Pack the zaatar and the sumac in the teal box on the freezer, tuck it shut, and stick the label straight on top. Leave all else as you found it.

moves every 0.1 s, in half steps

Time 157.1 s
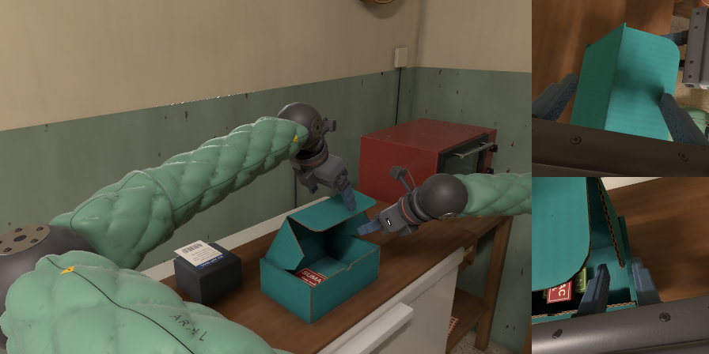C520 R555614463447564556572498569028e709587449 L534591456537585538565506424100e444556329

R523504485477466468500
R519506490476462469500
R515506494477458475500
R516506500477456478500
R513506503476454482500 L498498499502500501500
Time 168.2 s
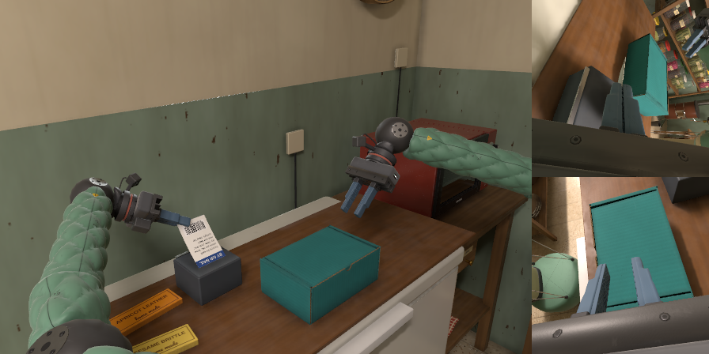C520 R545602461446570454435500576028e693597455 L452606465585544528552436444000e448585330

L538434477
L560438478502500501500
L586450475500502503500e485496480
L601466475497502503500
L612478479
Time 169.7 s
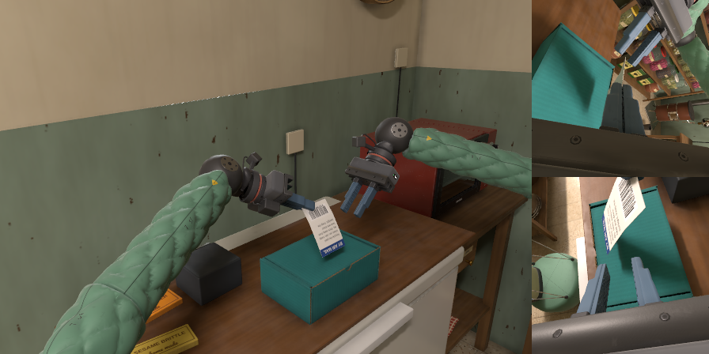C520 R545603461446570454435500576028e693597455 L523594453586545525550436442000e442591318

L535512493
L519508495
hold
hold
hold
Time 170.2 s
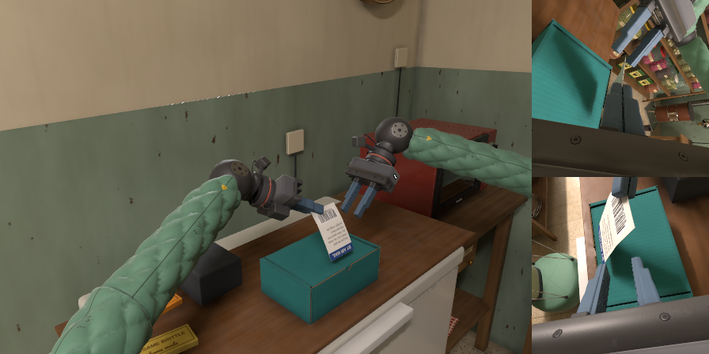C520 R545603461446570454435500576028e693597455 L527596452586544525550436442000e443593319

L495514493
L491532492
L483538504501500498500
R498498496 L479538519
R489510485 L479540525
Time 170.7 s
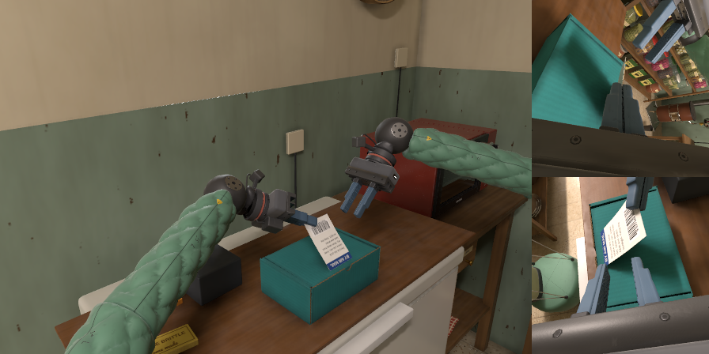C520 R545603461446570454435500576028e693597455 L523606455586543525549436442000e444597318

R475522474 L479542522
R462534461 L486544514
R455538454 L491540508
R459542455500498500500 L495532503
R467542465 L497524500
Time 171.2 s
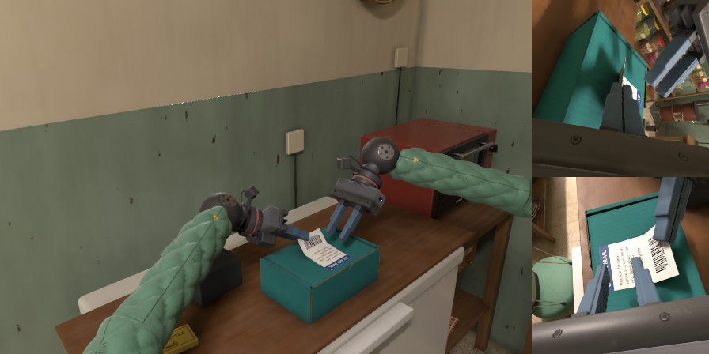C520 R534614451446570453435500576028e685606455 L520617458586543525549436442000e448603320

R477544475 L500514497
R484538482
R492530488
R494522492
R497510495
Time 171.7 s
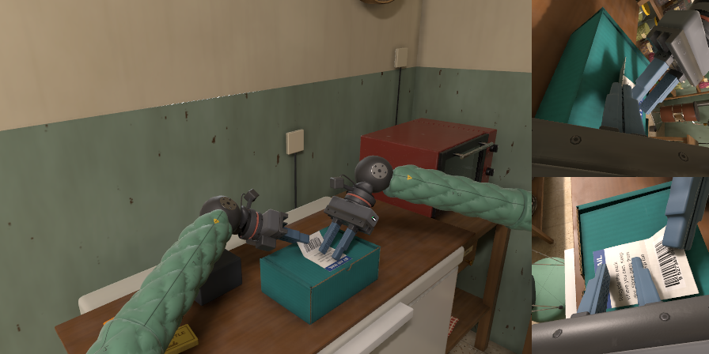C520 R531622448446570453435500576028e682611454 L520618459586543526550436442000e448604320

hold
R500504497501500498500
hold
L500498497500500500513
hold
hold
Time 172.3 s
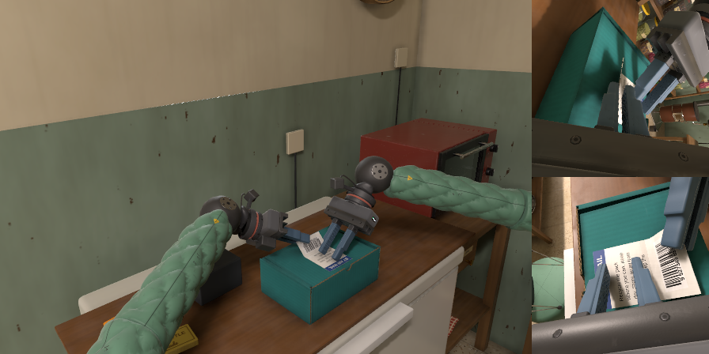C520 R531622448446570454435499576028e682611454 L520618459586543525550435442013e448604320

L501498496
L500496497
L497490497
L493480502
L486468507
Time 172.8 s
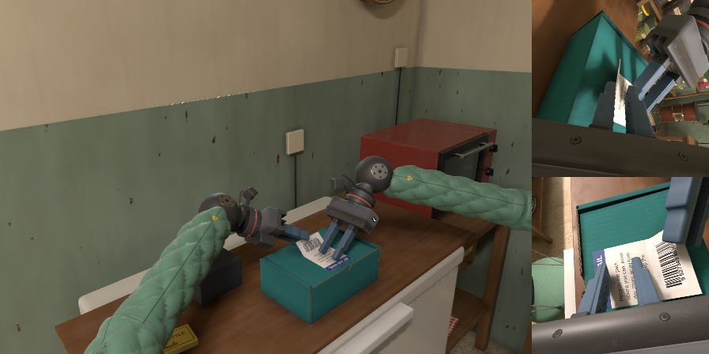C520 R531622448446570454435499576028e682611454 L519616459586543525550436442013e448603321

R500502497 L481460510
R500494497 L468452507
R498484499 L457446501
R489474507 L450448494
R482472516 L445450491500500500540
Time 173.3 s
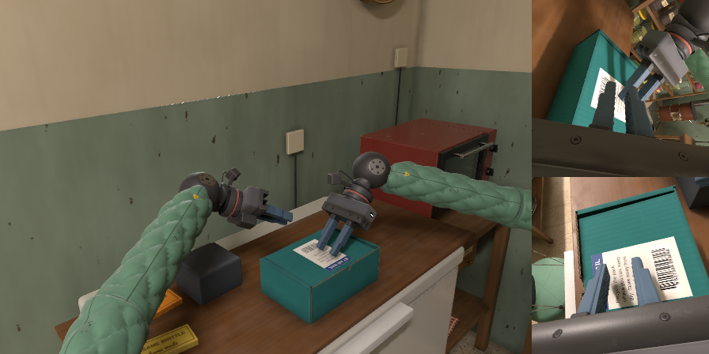C520 R529619449446570454435500576028e680611455 L508604461586544525550435442013e446596321

R475480526 L447454489502500501540
R473492532 L456464490502500501540
R474504528 L471476491500500500536
R483516517 L484484494
R494520508 L493490496
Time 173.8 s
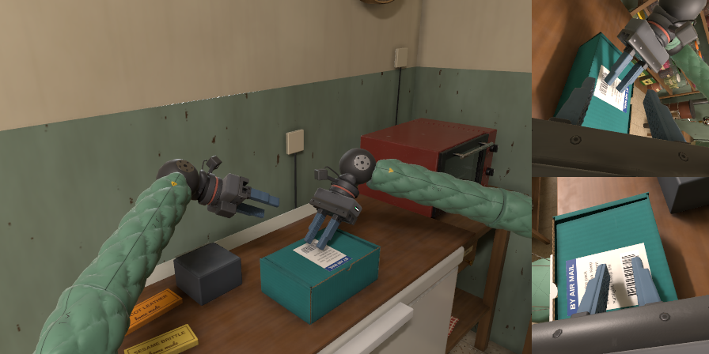C520 R523621456446571454435500576028e673613456 L500597459586544525550436442060e443591320

R500518500
R501510496
hold
hold
hold
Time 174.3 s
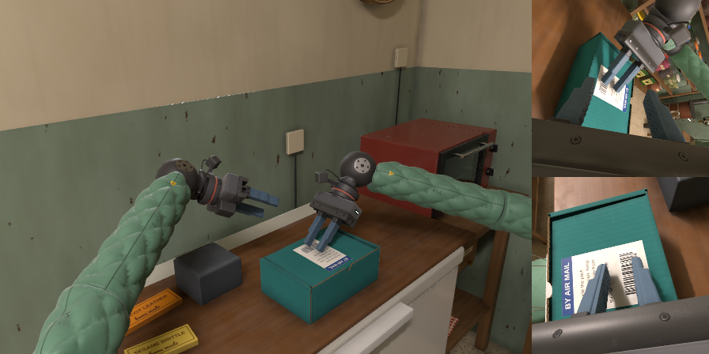C520 R523622457446570454435499576028e673614456 L499597459586544526550436442060e443591320

L500498497
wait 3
R506482500
R513458506
R521432515
R529424519500500500532
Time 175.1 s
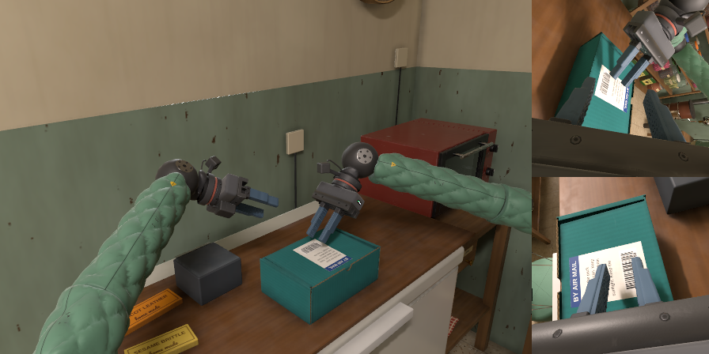C520 R526615459446570454435500576028e674611457 L499597459586544525550436442060e443591319

R530428520
R526438519
R520452517
R517462511
R509478505
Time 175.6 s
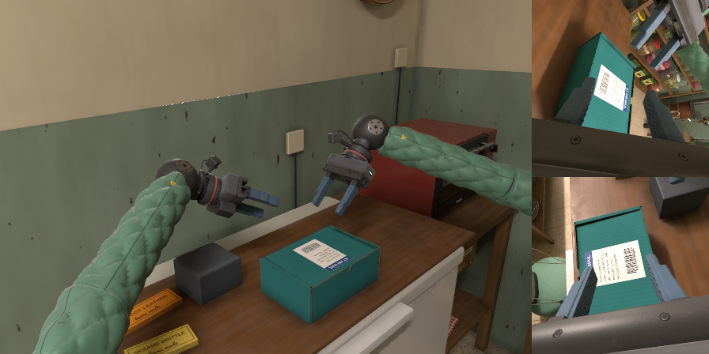C520 R532600464446570454435500576060e677603459 L499597459586544526550436442060e443591319

hold
R501496496
hold
hold
hold
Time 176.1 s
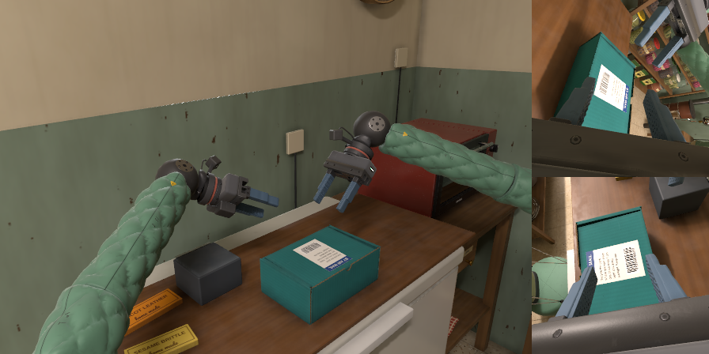C520 R533599464446570454435500576060e677603459 L499597459586544526550436442060e443591319

hold
hold
hold
hold
hold
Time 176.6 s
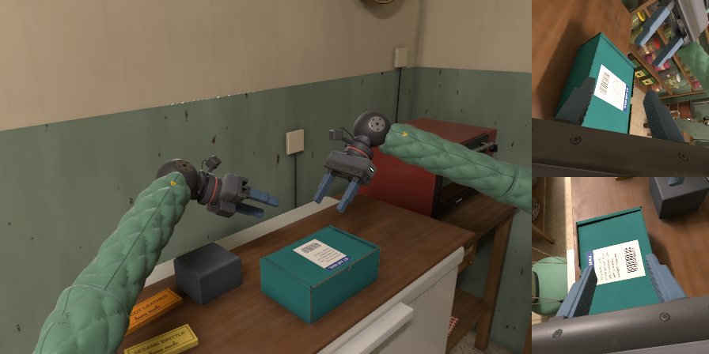C520 R533599464446570454435500576060e677603459 L499597459586544526550436442060e443591319

done
